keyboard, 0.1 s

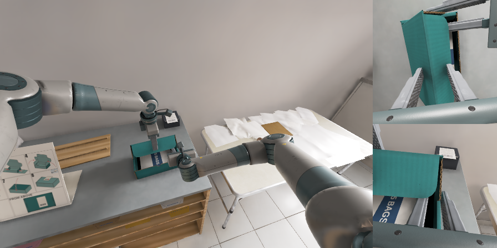R -60 609 556, -28 43 86, 96 4 29, 26. L -164 544 522, -5 99 12, 35 13 -93, 51. Base. Camera 718, 0 63 78, 100 0 0

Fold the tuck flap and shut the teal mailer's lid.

R> d8 s14 L> a1 f1 w2 x1
